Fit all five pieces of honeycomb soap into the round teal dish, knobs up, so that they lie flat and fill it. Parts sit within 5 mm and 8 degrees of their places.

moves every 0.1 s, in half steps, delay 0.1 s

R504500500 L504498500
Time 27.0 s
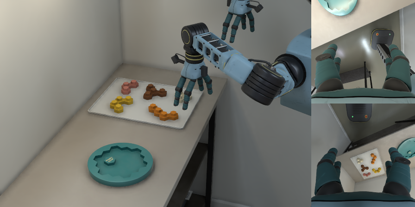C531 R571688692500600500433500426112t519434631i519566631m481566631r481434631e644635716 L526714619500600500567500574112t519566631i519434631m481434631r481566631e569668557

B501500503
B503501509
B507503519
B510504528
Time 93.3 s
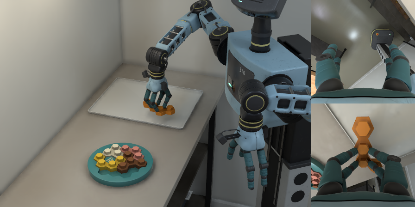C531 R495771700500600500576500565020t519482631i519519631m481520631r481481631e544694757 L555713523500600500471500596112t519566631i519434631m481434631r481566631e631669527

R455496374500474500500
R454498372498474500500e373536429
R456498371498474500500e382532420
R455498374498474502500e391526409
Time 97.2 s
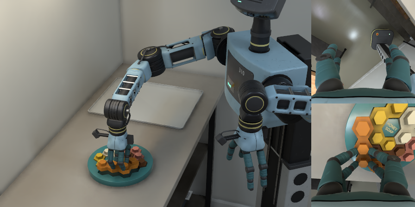C531 R463776612500600500523500597020t519482631i519519631m481520631r481481631e492712682 L555714522500600500471500596112t519566631i519434631m481434631r481566631e631669527

R502512502
R502514504
R502514504
R502514504
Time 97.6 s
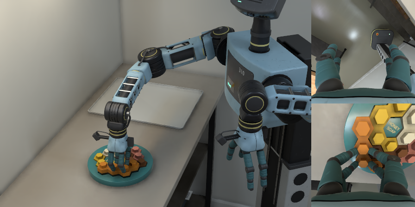C531 R463779612500600500524500597020t519482631i519519631m481520631r481481631e492713682 L555714522500600500471500596112t519566631i519434631m481434631r481566631e631669527

R502512502
R502512502
R500512502
R500508502
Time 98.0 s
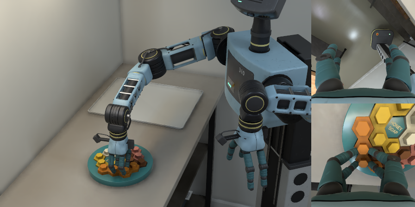C531 R463781612500600500524500597020t519482631i519518631m481520631r481481631e493714682 L555714522500600500471500596112t519566631i519434631m481434631r481566631e631669527

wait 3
Rt500504499i500493498m500492497r500508498
Rt500501500i500499500m500499500r500501500
Rt500498500i500502500m500502500r500498500
Rt500497500i500503500m500503500r500497500
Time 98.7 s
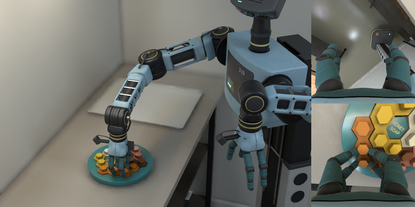C531 R463783612500600500524500597022t519481631i519520631m481521631r481480631e493715681 L555714522500600500471500596112t519566631i519434631m481434631r481566631e631669527

hold
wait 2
R502498504
R502492504
R502478504
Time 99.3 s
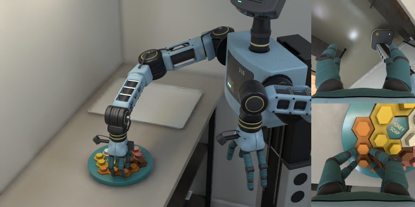C531 R463782612500600500524500597026t519479631i519521631m481523631r481478631e493714681 L555714522500600500471500596112t519566631i519434631m481434631r481566631e631669527

R502462502m500499500
R502446502t500499500i500501500
R502440502
R500442504t500499500m500501500r500499500
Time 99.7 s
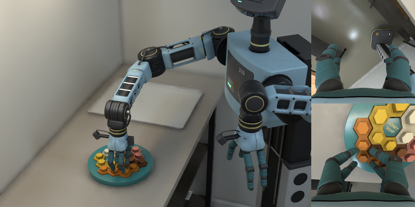C531 R463776612500600500524500597028t519478631i519522631m481523631r481478631e492712682 L555714522500600500471500596112t519566631i519434631m481434631r481566631e631669527

R502450504t500499500m500501500
R502466502i500501500
R502478502
R500490502
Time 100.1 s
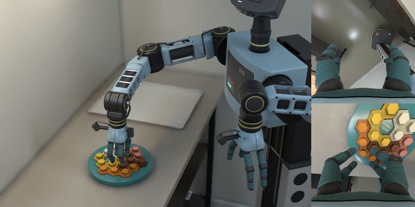C531 R463768612500600500524500597029t519477631i519523631m481523631r481477631e491709683 L555714522500600500471500596112t519566631i519434631m481434631r481566631e631669527

hold
hold
hold
R503484506t500490500i500510500m500510500r500490500
R505468510t500478500i500522500m500522500r500478500
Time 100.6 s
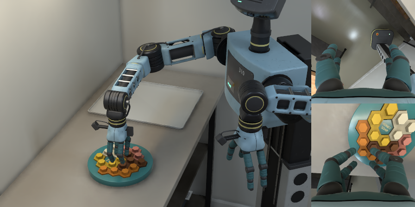C531 R463768612500600500524500597030t519477631i519523631m481523631r481477631e491708683 L555714522500600500471500596112t519566631i519434631m481434631r481566631e631669527

R508448523t500468500i500532500m500532500r500468500
R510434539t500467500i500535500m500535500r500465500
R516424565r500475499
R522422586
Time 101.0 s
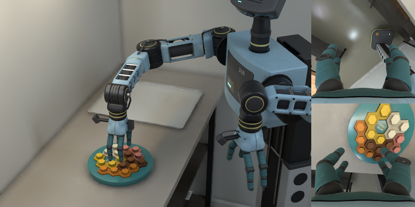C531 R464761614500600500524500597092t519445632i519553632m481553632r481447633e490705687 L555714522500600500471500596112t519566631i519434631m481434631r481566631e631669527

R528426606
R530434616
R531442622
R531450622
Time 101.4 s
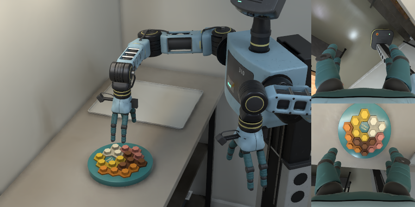C531 R467748630499600499524501597112t519434631i519566631m481566631r481434631e491701703 L555714522500600500471500596112t519566631i519434631m481434631r481566631e631669527

R530458616
R528466606
R522472588
R519478573
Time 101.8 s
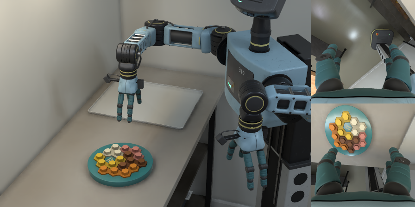C531 R472741649499600499524501597112t519434631i519567631m481567631r481434631e497698721 L555714522500600500471500596112t519566631i519434631m481434631r481566631e631669527

R515484553
R512490539
R508494523
R503498516
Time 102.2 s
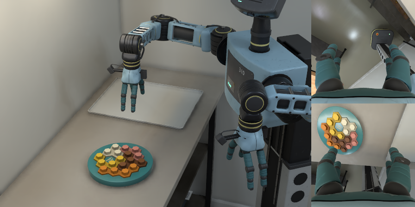C531 R474738659500600499524501597112t519434631i519567631m481567631r481434631e502697729 L555714522500600500471500596112t519566631i519434631m481434631r481566631e631669527

R503498508
hold
hold
hold
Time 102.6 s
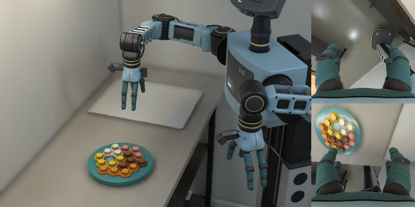C531 R475738660500600500524500597112t519434631i519567631m481567631r481434631e503697730 L555714522500600500471500596112t519566631i519434631m481434631r481566631e631669527

hold
hold
hold
hold
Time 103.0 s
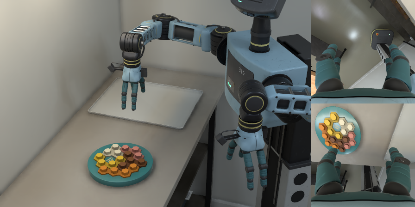C531 R475738661500600500524500597112t519434631i519567631m481567631r481434631e503697730 L555714522500600500471500596112t519566631i519434631m481434631r481566631e631669527

hold
hold
hold
hold
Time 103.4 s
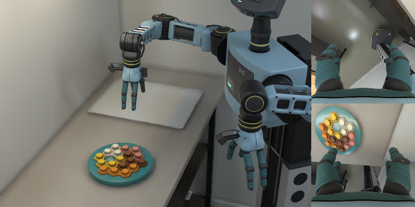C531 R475738661500600500524500597112t519434631i519567631m481567631r481434631e503697730 L555714522500600500471500596112t519566631i519434631m481434631r481566631e631669527

done
